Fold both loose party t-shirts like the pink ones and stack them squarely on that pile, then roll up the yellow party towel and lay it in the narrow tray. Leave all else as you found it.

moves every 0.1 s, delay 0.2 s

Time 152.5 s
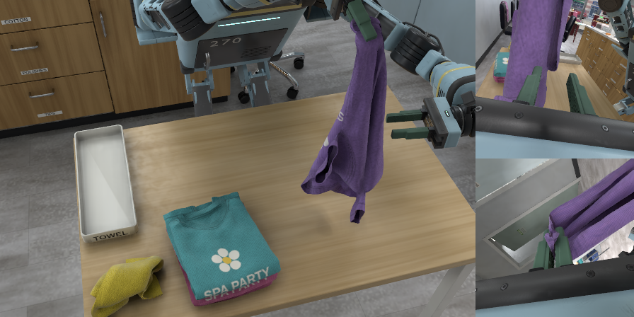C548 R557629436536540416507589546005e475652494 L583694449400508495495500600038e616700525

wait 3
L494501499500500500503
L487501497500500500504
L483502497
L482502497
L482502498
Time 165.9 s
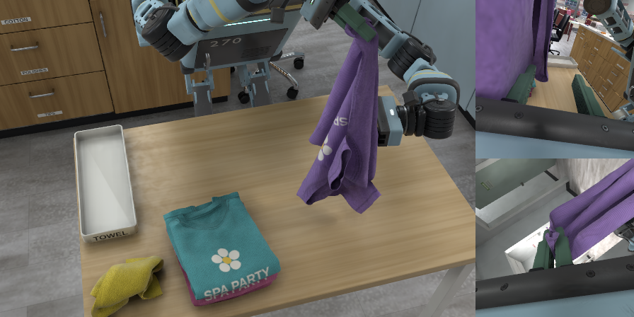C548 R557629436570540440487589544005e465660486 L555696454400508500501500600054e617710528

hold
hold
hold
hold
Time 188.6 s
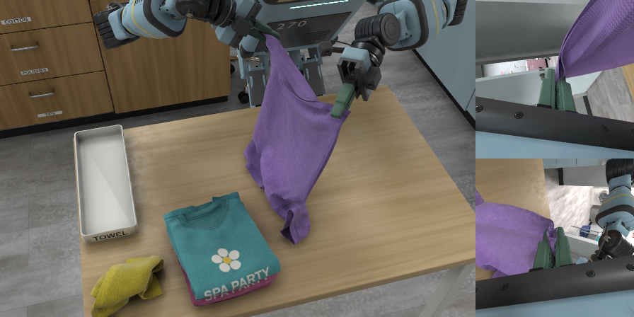C548 R524675500583555510552418526005e425687530 L551674434456535417538591518003e629669532

R528522509501500502500 L524523506503501492500
R528522508501500503500 L525523506503501492500
R527522508501499503500e515500485 L524523506503501493500
R524520507501499503500 L521521505503502494500
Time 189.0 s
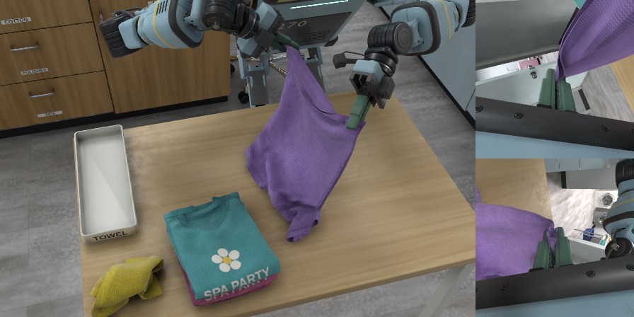C548 R537685504581557511554419524005e429690525 L561685436460544420549584522003e637671534

R514512504 L513512503502501496500
L504503501
R499500501
hold
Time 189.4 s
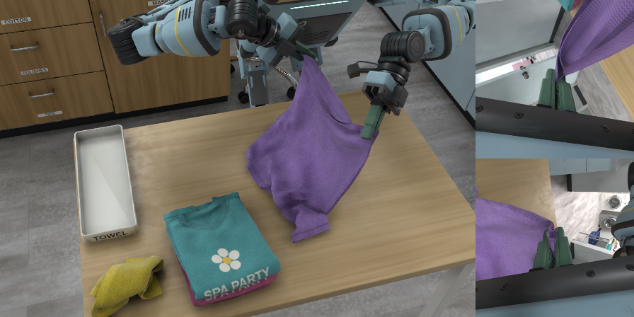C548 R547693506579561513557421524005e435690519 L570693438462550422556579524003e644673536

hold
hold
R500500499
hold
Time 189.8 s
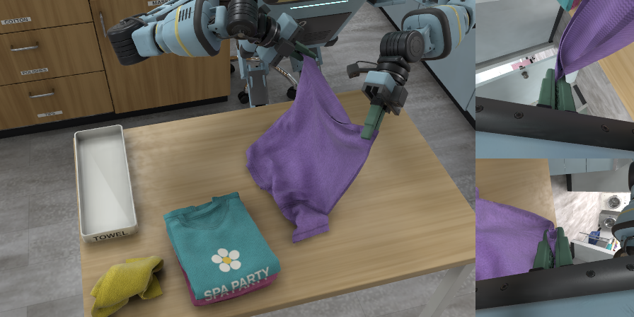C548 R546693506579560513557421524005e435690519 L569693438463551422557579524003e644673536

hold
hold
hold
hold
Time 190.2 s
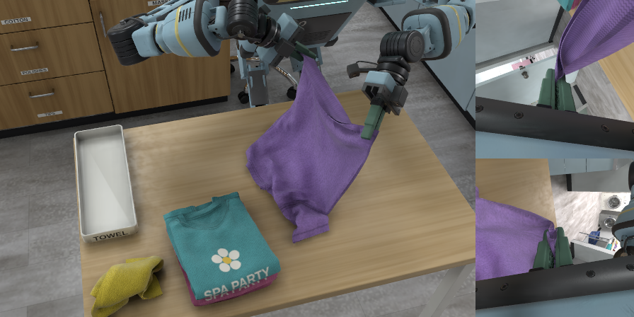C548 R546693506579560513557421524005e435690519 L569693438463551422557579524003e644673536

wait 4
Re501504499
Re503510497
Re504514496
Re506515495
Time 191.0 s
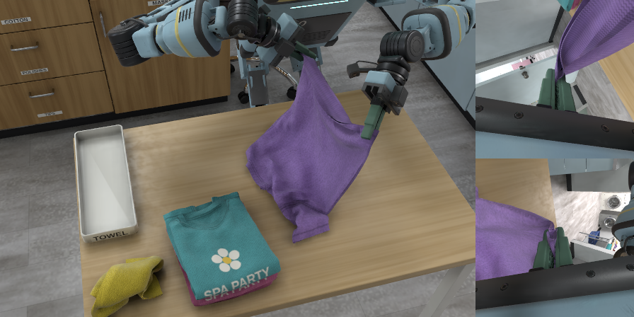C548 R546693506579560513557421524005e436692519 L569693439463550422556579524003e644673536

Re507515495
R505504502500500501500e512516492 L504504501500500499500
R514513504500500503500e515514489 L512513503501501496500
R521520506499500504500 L519521504502502494500
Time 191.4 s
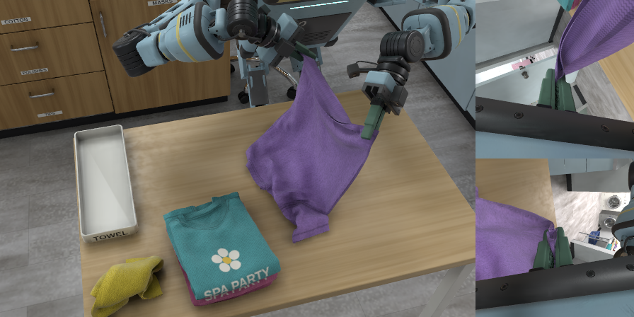C548 R546694506579561513557421524005e438697517 L569693439463551422557579524003e644673536

R523522507499500505500 L521523505503502494500
R522521507499500506500 L519522505503502495500
R521522506499500507500 L518522505503502495500
R520522506498500508500 L519522505503502494500
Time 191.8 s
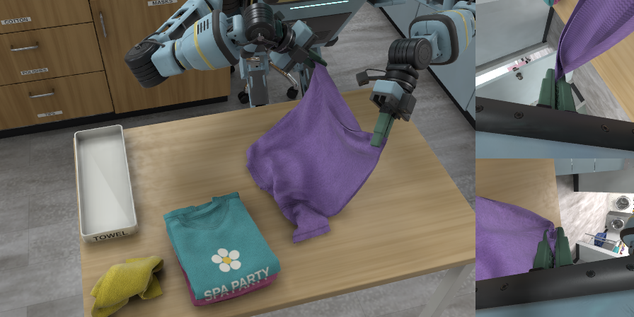C548 R555702509574566512562425525005e445701512 L577702440465556425563573525003e648675537

R520522506498500509500 L518522505503502494500
R519521506498500509500 L518521505503502495500
R519521506498500509500 L518521505503502495500
R519521506498501509500 L518521504503502495500
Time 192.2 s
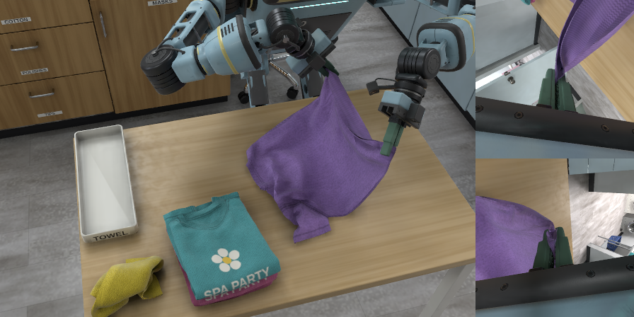C548 R564712512565575511571434526004e456701506 L585711443467562428570567526003e653678539

R519520505498501509500 L517521504503502495500e509502505
R518520505498500510500 L518520505503502496500
R518520506498500510500 L518519505503502496500
R519520506498500509500 L518519505502502496500
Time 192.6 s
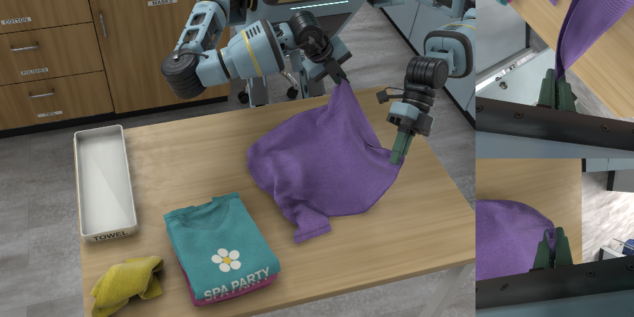C548 R573721514555583508579446528004e469701501 L593720445470567432575561527003e657680541

R519520505499500509500 L519521505502502496500
R520520505499500509500e533495497 L519521505503502496500
R520521505498500510500 L520521505503501496500
R520521506498500510500 L520521505503501496500
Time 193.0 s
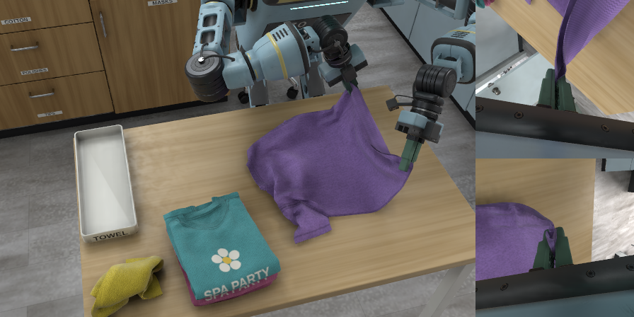C548 R582731517540591506587460529004e487699498 L602730447472572436580555526003e662684544

R520522506498500511500 L520522506504502496500
R520521505498501511500 L520521505504502496500
R520521506498501511500 L521521505503502496500
R520520506498500511500 L520521506503502497500
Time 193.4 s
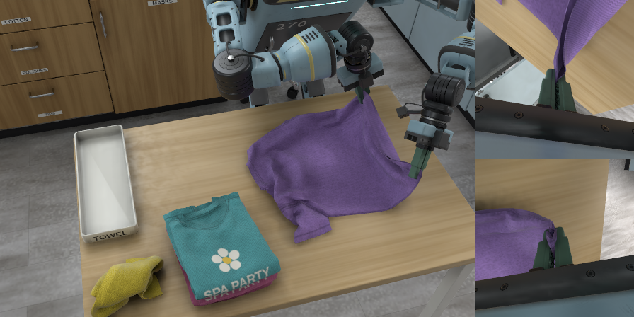C548 R590739519527596504592473530004e499699498 L609738449474576440583549527003e665686546

R520520505498500511500 L519519505504502497500
R518519505498500510500 L519519505504502497500
R517518505498500510500 L518518505503502497500
R516516504498501509500e531496513 L516517505503501497500
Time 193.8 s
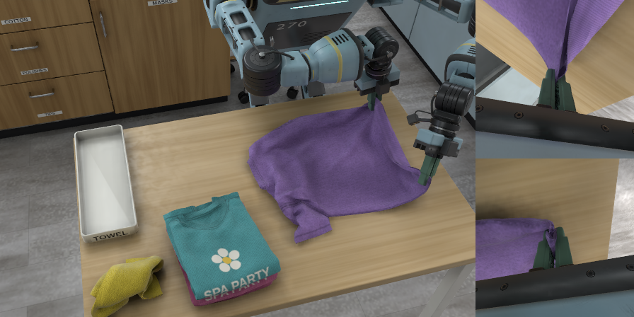C548 R598748521510599501595490530004e516699502 L618747452476580445586544527003e668690548

R515515504498501509500e530493514 L515515504503501497500
R513513503498500508500e526496514 L514513503503501498500
R512511503499500507500 L512512503502501498500
R508509503499500505500 L509509502
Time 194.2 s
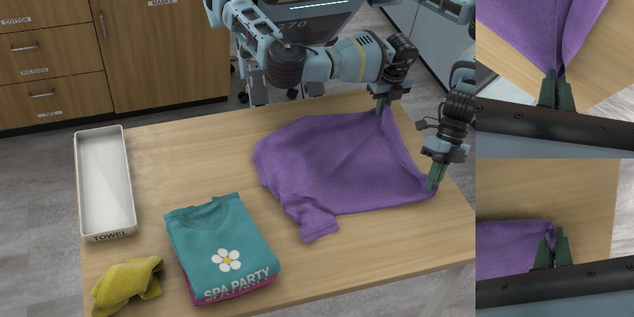C548 R605755523496600498596504529004e530697508 L625754454478583449588539527003e669692549

R504504502 L504505501501500499500
hold
R500500499
L500500500
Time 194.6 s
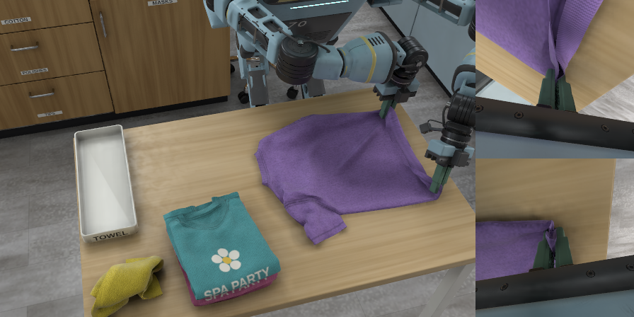C548 R608758524490599497595511529004e538698512 L628757454479585451589537527003e670694550

hold
R500500500500500500509 L500500500500500500511
R501500500501500499500 L502500500502501497500
R503500501501500497519 L504500500504501494520
R503499501501500495500 L505500500505501492500
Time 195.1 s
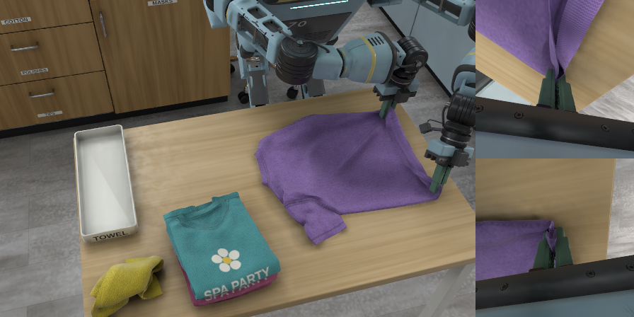C548 R608758524490599497595510529007e538698512 L628757454479585451589537527007e670694550

R503498501501500495514 L507501500506501492514
R504498501502500496500 L507499500506501492500
R504498500502500496513 L508499500505500492511
R502497500 L506496500503500495500
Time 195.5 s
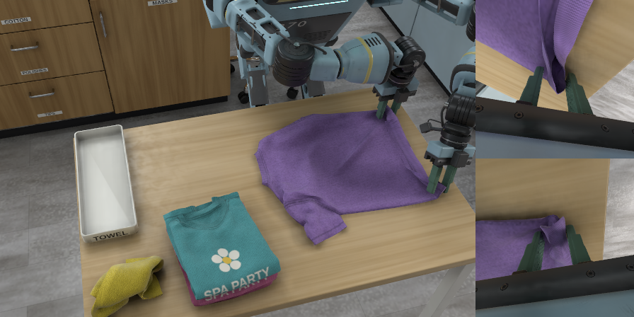C548 R609758524496600498596504529040e536699511 L630757455488590458593526528040e666692547

R501495501500500499513 L505495500501500498511
R501493501 L504493500
R500492500 L504491500
R499488500500500498500 L503488501
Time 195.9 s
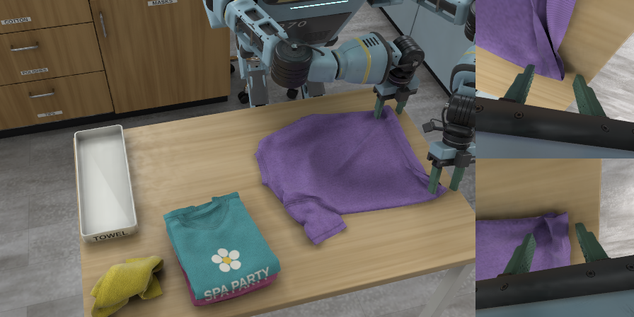C548 R610756524500600500596500529066e535699510 L633756455495593463594517529062e664690545

R497484500501500495500 L501484502e502489502
R493480499502500494500 L500479503e503486504
R490478499502500494500 L500477505e505487506
R489480499502500494500 L501478506e506489507
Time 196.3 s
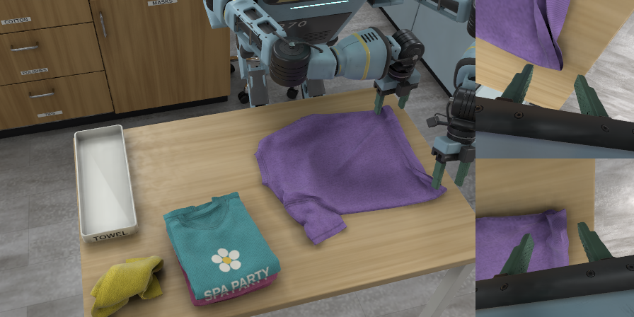C548 R610750524505600501596495529066e530696508 L634749455495592462594517529062e666685547

R487484498502500495500 L500480507e505489506
R484489497500499497500 L500484507502496501500
R481493497498497500497 L500488508503492501497
R477496497497496502500 L499490510504491501500
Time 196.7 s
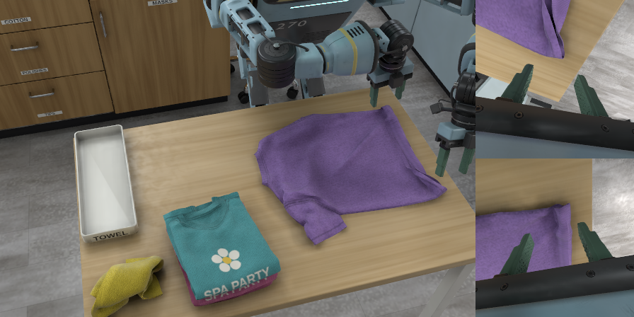C548 R605742524512599503595487529066e524695504 L634741458495592462594517529062e668681549

R474496496497496502500 L499490512504490501500
R470496496497496502500e475492492 L498490513504490502500
R467497496497496502496 L497490514504490502500
R465497495496496502500 L497491515504490501500
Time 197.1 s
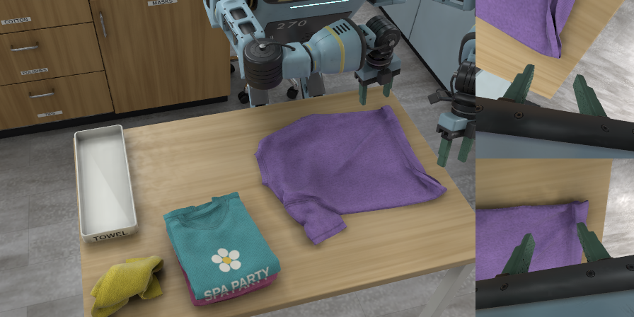C548 R595740522511599500593489534063e515693501 L634736462498594466589517542059e668678550

R463497495496496502500 L497490515504490501497
R461497495497495502500 L496493517504490501500
R460498495497495502497 L495493517504490501500e502488506
R459498495497496502500 L496493517504490502500e502488506
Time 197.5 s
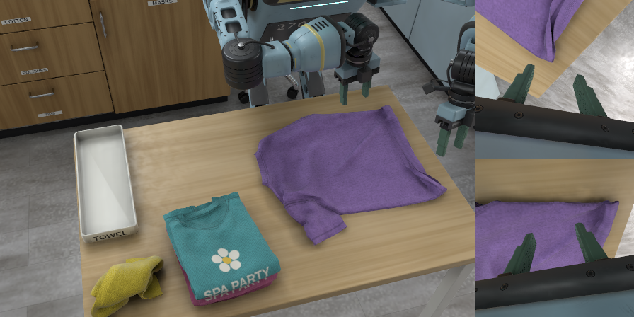C548 R580738520509599495591494540059e502691498 L633732468500596472581516556059e669675552

R458498495497496502500 L495493517504490502497e502494504
R459498495497496502500 L495496518504490501500e502495504
R460498495496496502496 L495495517504490501500
R460499495496496502500 L496495516504490501500
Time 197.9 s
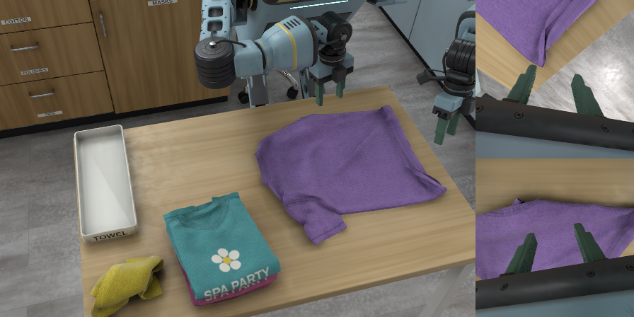C548 R562738518507599491588498547056e486690498 L631729476502597477571515569053e670671554

R461500495497496502500 L495497516504490502500
R463500495497496502500e462497511 L495498516504490502500
R467500495497496502500e466495512 L496499514504491501497
R479499497498498502500e480496508 L498499509502494500500
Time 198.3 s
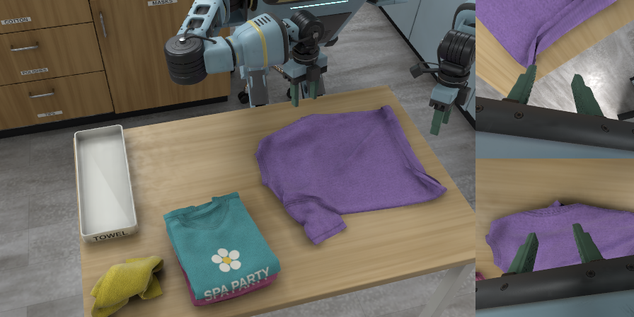C548 R543737516506599485585503553052e464689502 L628727484503599484558512581053e671668556

Re494501502 L499500503
hold
hold
R500500500
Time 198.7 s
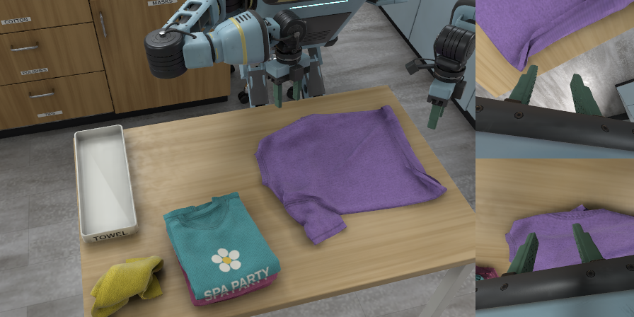C548 R535737515504598483583506555052e459688504 L627727487504599486552510585050e671668556

hold
R500500500
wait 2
R504505504502502500497 L498502505501494501500
R509510508505505501495 L496503510502487502500
